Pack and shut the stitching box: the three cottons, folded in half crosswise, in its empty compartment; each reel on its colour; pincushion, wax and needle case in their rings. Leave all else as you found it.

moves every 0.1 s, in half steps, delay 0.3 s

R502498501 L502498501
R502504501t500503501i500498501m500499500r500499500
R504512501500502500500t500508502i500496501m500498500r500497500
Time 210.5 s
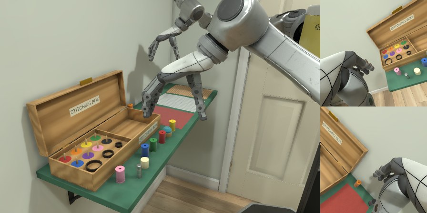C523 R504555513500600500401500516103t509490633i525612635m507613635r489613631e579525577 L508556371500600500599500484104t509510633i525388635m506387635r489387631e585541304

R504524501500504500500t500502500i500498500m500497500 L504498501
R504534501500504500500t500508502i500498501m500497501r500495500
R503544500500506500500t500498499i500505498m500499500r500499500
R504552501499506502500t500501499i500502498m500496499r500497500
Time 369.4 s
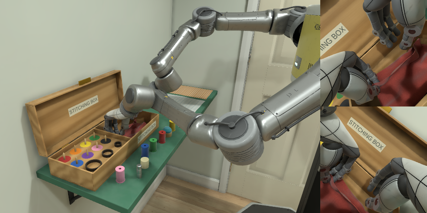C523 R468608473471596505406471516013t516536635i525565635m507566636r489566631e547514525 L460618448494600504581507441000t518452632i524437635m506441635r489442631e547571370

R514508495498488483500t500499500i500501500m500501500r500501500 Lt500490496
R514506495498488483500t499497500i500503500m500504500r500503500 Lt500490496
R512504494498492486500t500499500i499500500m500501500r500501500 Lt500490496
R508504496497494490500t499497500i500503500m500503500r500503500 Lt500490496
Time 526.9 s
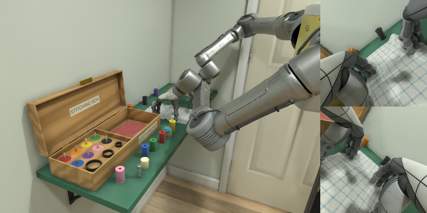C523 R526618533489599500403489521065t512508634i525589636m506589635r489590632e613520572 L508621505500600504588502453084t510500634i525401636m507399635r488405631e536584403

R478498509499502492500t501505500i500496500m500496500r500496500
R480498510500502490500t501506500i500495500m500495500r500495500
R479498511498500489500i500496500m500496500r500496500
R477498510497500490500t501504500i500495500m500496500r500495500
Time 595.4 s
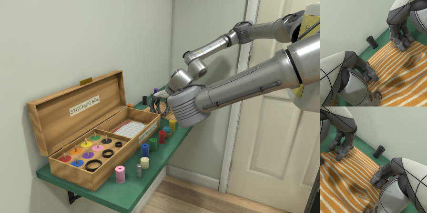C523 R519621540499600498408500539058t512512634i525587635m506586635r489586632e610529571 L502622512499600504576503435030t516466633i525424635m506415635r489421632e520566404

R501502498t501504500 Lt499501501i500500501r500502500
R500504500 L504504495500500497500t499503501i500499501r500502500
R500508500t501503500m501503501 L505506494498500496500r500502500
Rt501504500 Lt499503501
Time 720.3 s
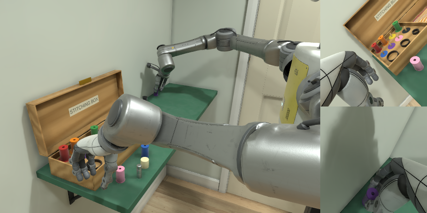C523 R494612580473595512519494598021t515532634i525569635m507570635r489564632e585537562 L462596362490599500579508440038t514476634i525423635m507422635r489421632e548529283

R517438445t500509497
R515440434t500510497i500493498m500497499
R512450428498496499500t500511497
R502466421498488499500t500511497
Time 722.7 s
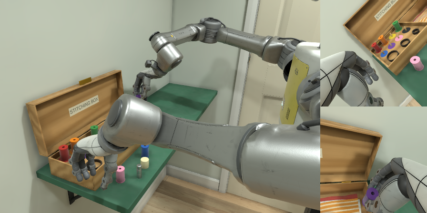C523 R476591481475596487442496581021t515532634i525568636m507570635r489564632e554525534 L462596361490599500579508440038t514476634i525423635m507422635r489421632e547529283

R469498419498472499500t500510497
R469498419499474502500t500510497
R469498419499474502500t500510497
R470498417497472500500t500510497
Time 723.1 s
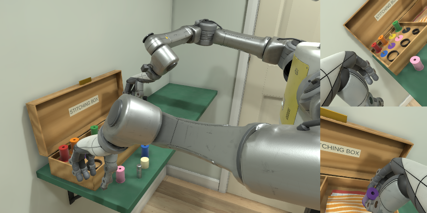C523 R469591462480596483427497568021t516532634i525568635m507570635r489564632e547527524 L462596361490599500579508440038t514476634i525423635m507422635r489421632e547529283

R469498419497472500500t500510498
R466500419499478502500t500510498
R463502419499484502500t500510498
R459502421t500511497
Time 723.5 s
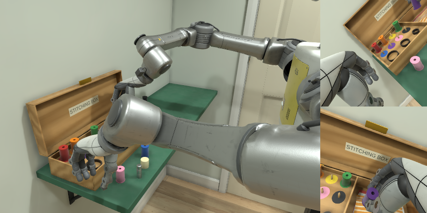C523 R462592444484596478415498552021t516532634i525568635m507570635r489564632e542529513 L462596361490599500579508440038t514476634i525423635m507422635r489421632e547529283

R457502424t500511497
R455504423t500511497
R456506426t500510497
R463508436t500510497
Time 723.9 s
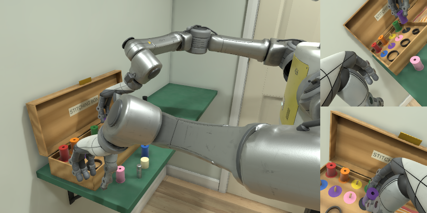C523 R453592426486596477411498546020t516532634i525568635m507570635r489564632e536532496 L462596361490599500579508440038t514476634i525423635m507422635r489421632e547529283

R470506450t500510497
R478504466t500510497
R487502480t500510497
R495500494t500510498
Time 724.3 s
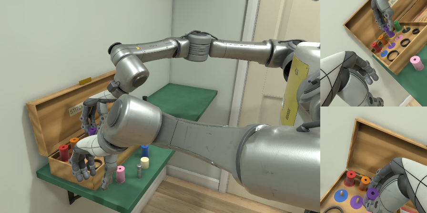C523 R444594412487596477411498546021t516532634i525568635m507570635r489564632e534536476 L462596361490599500579508440038t514476634i525423635m507422635r489421632e547529283

Rt499509498i499494498m500498499
Rt499507499i499495499
Rt499507499m500499500
R503498502t499507498
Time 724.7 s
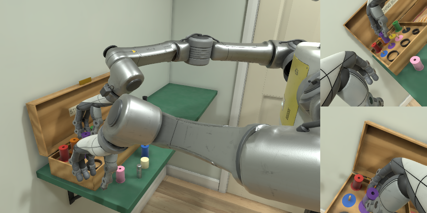C523 R442595409486596477411498546021t515532634i525568635m507570635r489564632e534537471 L462596361490599500579508440038t514476634i525423635m507422635r489421632e547529283

Rt499508498
Rt499507498
Rt499507498m500498499
Rt499507498
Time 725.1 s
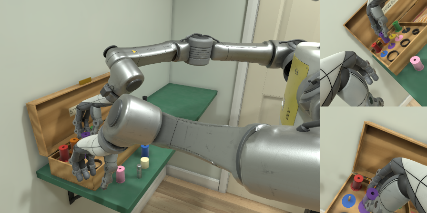C523 R442595409485596477411497546021t515532634i525569636m507570635r489564632e534537472 L462596361490599500579508440038t514476634i525423635m507422635r489421632e547529283

Rt499507498
Rt499507498
Rt499507498
R503500502t499507498
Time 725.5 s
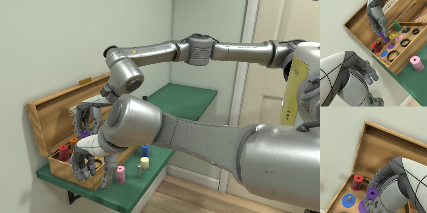C523 R442595409485596477411497546021t515532634i525568636m507570635r489564632e534537472 L462596361490599500579508440038t514476634i525423635m507422635r489421632e547529283

R502502504t499507499
R502506504t499507499
R505506504t499507498
R505506504t499507498
R503508502t499507498
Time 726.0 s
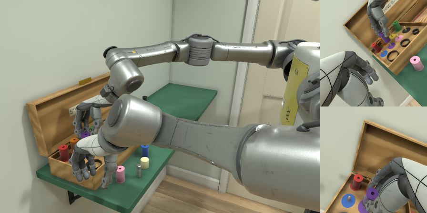C523 R442596410485596477411498546021t515531634i525568636m507570635r489564632e534538472 L462596361490599500579508440038t514476634i525423635m507422635r489421632e547529283

R503508502t499507498
R504508501t499507498
R504508501t499507498
R504508501t499507499
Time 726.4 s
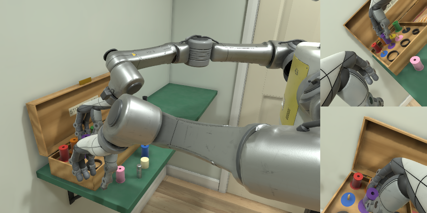C523 R442598410485596477411497546021t515531634i525568636m507570635r489564632e534539472 L462596361490599500579508440038t514476634i525423635m507422635r489421632e547529283

R503508502t499507499
R503508502t499507499
R503508502t499507498
R503508502t499507498
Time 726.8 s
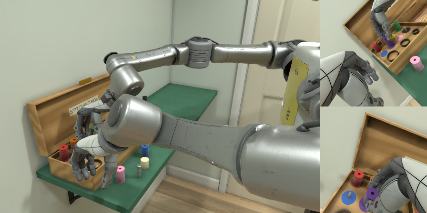C523 R442600410485596477411498546021t515531634i525568636m507570635r489564632e534540472 L462596361490599500579508440038t514476634i525423635m507422635r489421632e547529283

R502508501t499507498i499494498
R502506501t499507498
R504504501t499507498
Rt499508498
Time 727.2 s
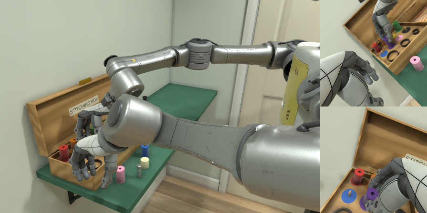C523 R442603410485596477411498546021t515531634i525568636m507570635r489564632e534541471 L462596361490599500579508440038t514476634i525423635m507422635r489421632e547529283

Rt499508498i499495499
R503498502t499508498
Rt499508498
Rt500504499i500497499m500499500
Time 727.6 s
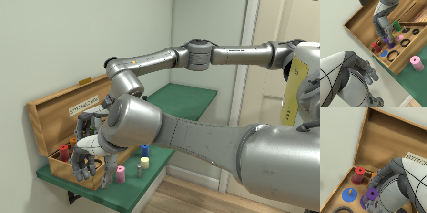C523 R442604410485596477411497546021t515531634i525568635m507570635r489564632e534542471 L462596361490599500579508440038t514476634i525423635m507422635r489421632e547529283

Rt500499500i500500499m500499500
Ri500501500m500501500r500501500
hold
R504496501
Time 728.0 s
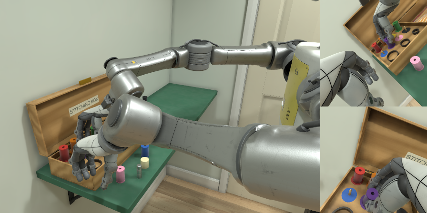C523 R442604410485596477411497546022t515530634i525568635m507570635r489564632e534542471 L462596361490599500579508440038t514476634i525423635m507422635r489421632e547529283

Rt500499500m500501500r500501500
R504496501t499496500i500503500m500504500r500504500
Rm500503500
Rt500499500
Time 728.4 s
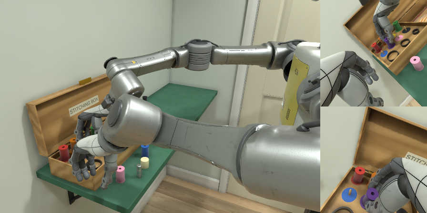C523 R442604410485596477411497546024t515529634i525570636m507571635r489565632e534542472 L462596361490599500579508440038t514476634i525423635m507422635r489421632e547529283

Rm500501500
hold
R503494502
R503488502
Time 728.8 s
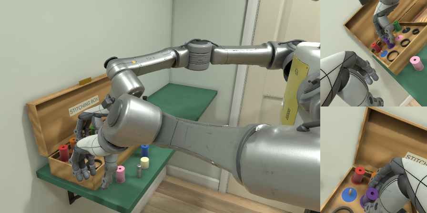C523 R442604410485596477411497546030t515527634i525573636m507574635r489569632e534542472 L462596361490599500579508440038t514476634i525423635m507422635r489421632e547529283

R504478501
R504468501i500502500r500502500
R503460500r500505500
R503468502r500506500
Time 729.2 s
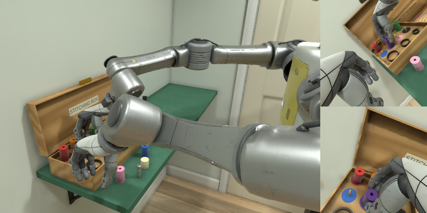C523 R442602410485596477411497546030t515527634i525573636m507574635r489569632e534540472 L462596361490599500579508440038t514476634i525423635m507422635r489421632e547529283

R503484502
R504494501500498500500r500501500
hold
hold
